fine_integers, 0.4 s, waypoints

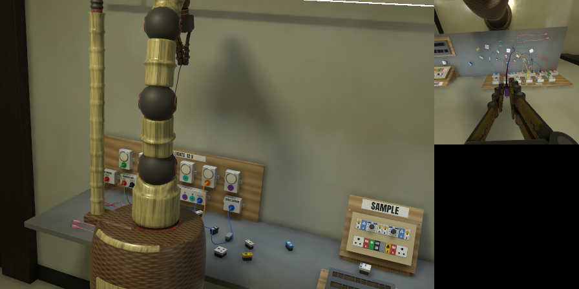R 468 133 837, 24 -1 -97, 2 100 0, 11. Base. Camera -1087 -596 968, 91 32 -27, 35 -93 8
46756,13258,83661,227,28973,-100,1057,0,0,0

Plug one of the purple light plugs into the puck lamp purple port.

46772,13263,83664,227,28972,-96,0,0,-7,-3
